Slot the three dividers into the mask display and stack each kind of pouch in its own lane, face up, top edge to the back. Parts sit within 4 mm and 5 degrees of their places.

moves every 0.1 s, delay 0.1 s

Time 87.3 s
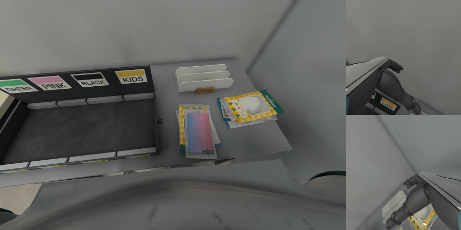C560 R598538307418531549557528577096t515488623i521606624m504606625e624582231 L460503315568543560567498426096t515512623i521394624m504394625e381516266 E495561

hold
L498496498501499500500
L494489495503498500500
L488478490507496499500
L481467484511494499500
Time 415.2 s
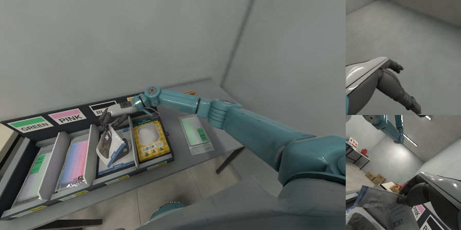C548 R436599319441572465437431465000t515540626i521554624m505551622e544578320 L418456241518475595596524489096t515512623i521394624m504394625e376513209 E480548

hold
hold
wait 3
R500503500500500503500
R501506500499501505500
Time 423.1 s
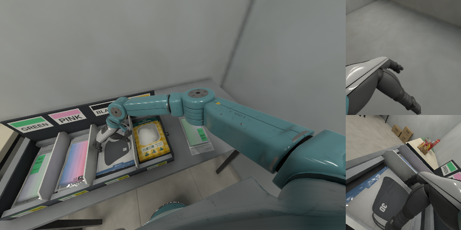C548 R431630316504600502406504465096t515483620i522611621m504612623e520566315 L418456241518475595596524489096t515512623i521394624m504394625e376513209 E480548

hold
R500505500
R500510500
R499511499
R499508499
R500505499
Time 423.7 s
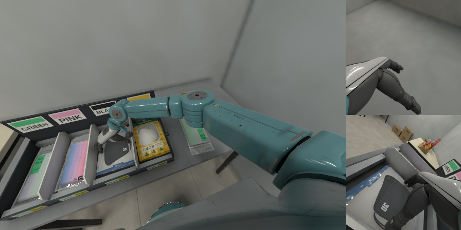C548 R431634316504600502406504465096t515483620i522611621m504612623e519568314 L418456241518475595596524489096t515512623i521394624m504394625e376513209 E480548

R500502500
hold
Rm501500500
hold
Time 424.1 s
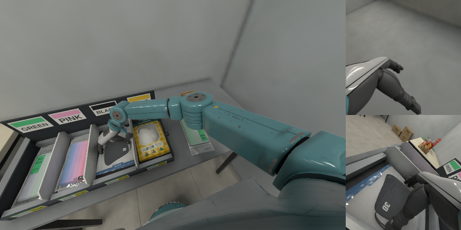C548 R431634316504600502406504465096t515483620i521611621m504612623e519568314 L418456241518475595596524489096t515512623i521394624m504394625e376513209 E480548

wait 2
R500501500
R498501499
R496500498
R496500498
R496500499m499500500
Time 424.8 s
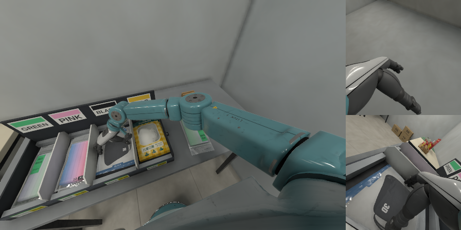C548 R430634315504600502406504465096t515483620i521611621m504612623e518568313 L418456241518475595596524489096t515512623i521394624m504394625e376513209 E480548

R495500498
R495500498
hold
Rm500501500
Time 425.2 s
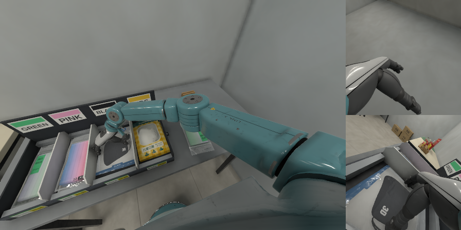C548 R428634314504600502406504465096t515483620i521611621m504610623e516569312 L418456241518475595596524489096t515512623i521394624m504394625e376513209 E480548

hold
hold
Rm501502499
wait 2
R500498500
R501496500
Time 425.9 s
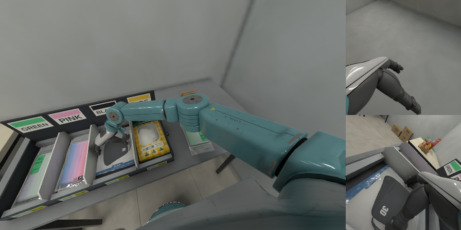C548 R428634314504600502406504465096t515483620i521611621m505610623e516569312 L418456241518475595596524489096t515512623i521394624m504394625e376513209 E480548

R504496502499500502500
R507498503499500503500m500502500
R507503502499500503500m499500500
R504506502499500503500
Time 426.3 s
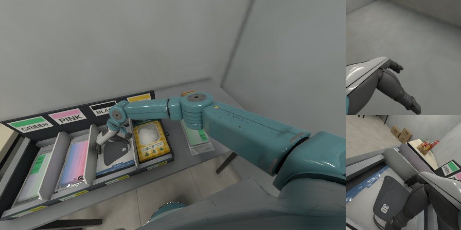C548 R430633315501600501406501465096t515483620i521611621m505613622e519569314 L418456241518475595596524489096t515512623i521394624m504394625e376513209 E480548

R502506501
R501505501
R500503500
hold
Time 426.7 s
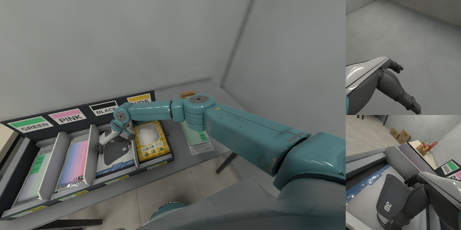C548 R431635316499600500406499465096t515483620i521611621m504612622e521571314 L418456241518475595596524489096t515512623i521394624m504394625e376513209 E480548

Rt500499500
Rm501499501
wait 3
R500501501
Rt501500499
R499501502
Rm499500500
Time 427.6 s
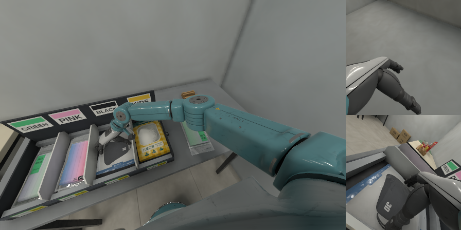C548 R431636316499600500406499465096t515483620i521611621m505611623e521571314 L418456241518475595596524489096t515512623i521394624m504394625e376513209 E480548

R499501501
hold
hold
Rt499500501
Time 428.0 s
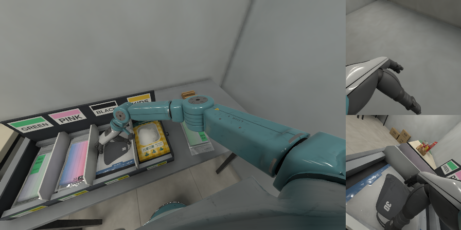C548 R430636316499600500406499465096t516483620i521611621m504612623e520571314 L418456241518475595596524489096t515512623i521394624m504394625e376513209 E480548

hold
Rm500499500
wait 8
Rt500500499
Rm499500500
hold
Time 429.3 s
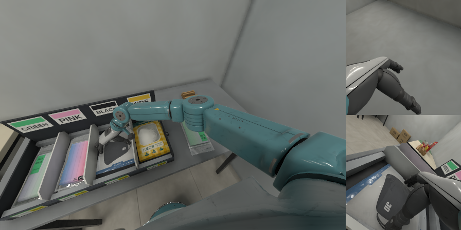C548 R430636316499600500406499465096t515483620i521611621m504611623e520571314 L418456241518475595596524489096t515512623i521394624m504394625e376513209 E480548

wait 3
Ri500497501m500499500
Rt500504502i500495502m500498501
Rt500505502
Ri500497501
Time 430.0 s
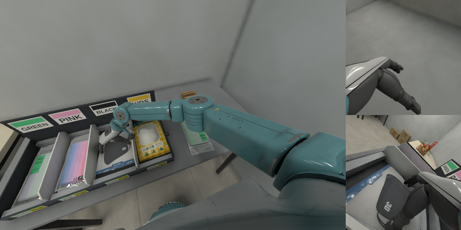C548 R430636316499600500406499465096t515485621i521607623m504611623e520571314 L418456241518475595596524489096t515512623i521394624m504394625e376513209 E480548

Rm500498501
Rt500501500
Rt500499499
Rt500498499i500501500m500499500
Rt500498500
hold
Rt500499500
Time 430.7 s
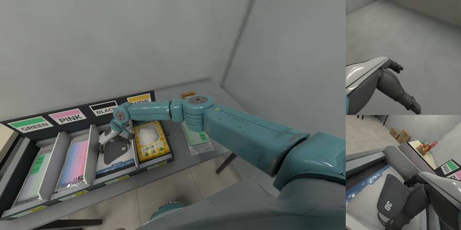C548 R430635316499600500406499465096t515484621i521607623m504610623e520571314 L418456241518475595596524489096t515512623i521394624m504394625e376513209 E480548

hold
hold
Ri500501500
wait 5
Rt500499500
hold
hold
hold
Rt500501500m500499501
Ri500499500
hold
hold
hold
R501501499
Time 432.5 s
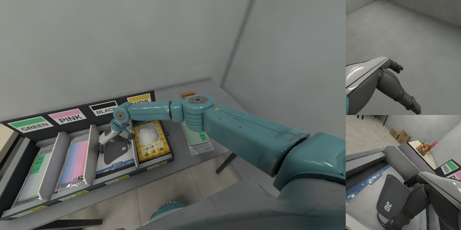C548 R430635316499600500406499465096t515484620i521607623m504610624e520571314 L418456241518475595596524489096t515512623i521394624m504394625e376513209 E480548

hold
hold
R500499500
R500497499
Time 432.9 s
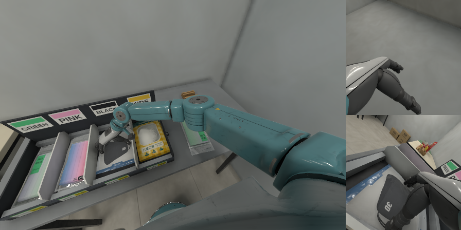C548 R430635316499600500406499465096t515484620i521607623m504610624e521571314 L418456241518475595596524489096t515512623i521394624m504394625e376513209 E480548

R500490499
R500482500
R500471500t500499500i500504498m500502499e503481509
R500463500e503476510
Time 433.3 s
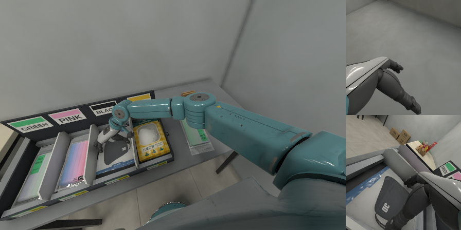C548 R431630316499600500406499465096t515484620i521607623m504609624e522566316 L418456241518475595596524489096t515512623i521394624m504394625e376513209 E480548

R500460500e503476509
R500461500
R500470500
R500480500
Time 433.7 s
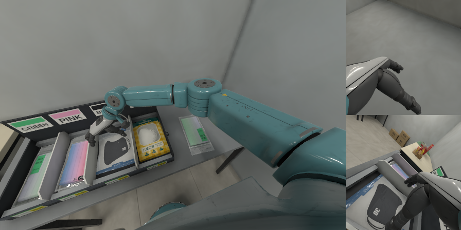C548 R430613316499600500406499465096t515483620i521611621m504611623e523557320 L418456241518475595596524489096t515512623i521394624m504394625e376513209 E480548

R500490500
hold
hold
hold
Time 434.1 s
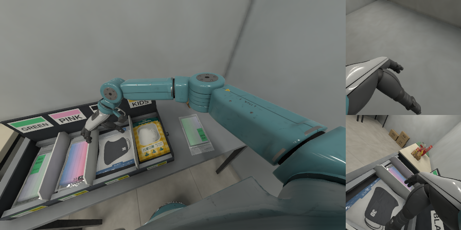C548 R430609316499600500406499465096t515483620i521611621m504611623e523556320 L418456241518475595596524489096t515512623i521394624m504394625e376513209 E480548

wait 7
B500504500
B500512500
B500523500
B500534500
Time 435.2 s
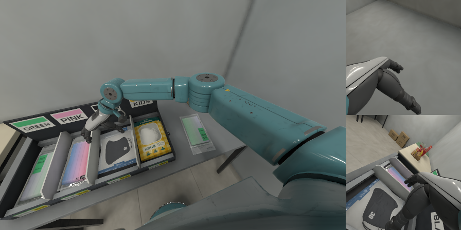C548 R430609316499600500406499465096t515483620i521611621m504611623e524556320 L418456241517476595596524489096t515512623i521394624m504394625e376513209 E480548

B500544500
B500552499
B501557499
B501561500
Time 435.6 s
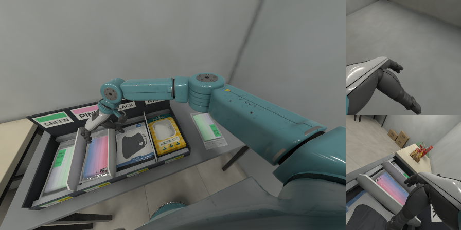C548 R430609316499600500406499465096t515483620i521611621m504611623e523556320 L418456241517475595596524489096t515512623i521394624m504394625e376513209 E480548

B500563500
B500564499
B500563499
B500559500
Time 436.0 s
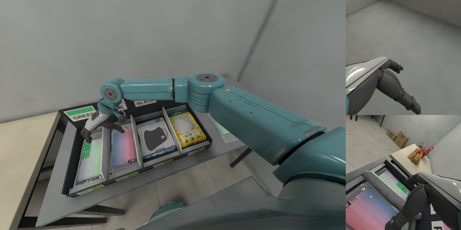C547 R430609316499600500406499465096t515483620i521611621m504611623e527556321 L418456241517475595596524489096t515512623i521394624m504394625e379513211 E480548

B500553500
B501546500
B501538500
B500529500
